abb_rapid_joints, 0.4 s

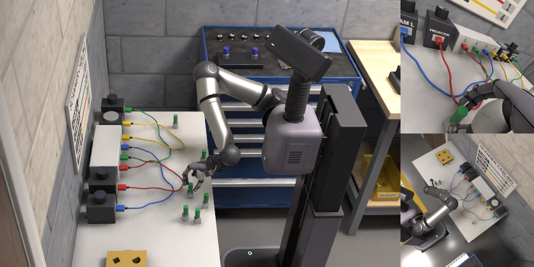R joints 118 8 65 129 72 90 -6, 377 49 56, 26 24 -94, 68 -73 0, 29, tips 13 18 105, 21 60 105, 6 60 105, -8 34 53. Torso joints 725. Base. Camera 485 1264 1311, -8 -76 -64, -100 6 5
MoveAbsJ [117.6,8.2,65.3,129.2,72.2,89.6,-5.9], vmax, fine, tool0;
g_MoveTo 28.9;
Set_thumb [12.9,18.4,104.5];
Set_index [20.5,59.6,105.3];
Set_middle [5.5,60.3,105.5];
Set_ring [-8.2,34.0,52.8];
Set_torso [725.4];
Set_base [0.0,0.0,0.0];

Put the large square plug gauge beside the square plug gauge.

MoveAbsJ [118.6,9.0,66.3,129.4,73.4,89.8,-6.9], vmax, fine, tool0;
g_MoveTo 29.4;
Set_thumb [13.1,18.0,104.5];
Set_index [20.5,59.8,105.3];
Set_middle [5.5,60.4,105.4];
Set_ring [-8.2,33.8,55.6];
Set_base [0.1,0.0,0.0];
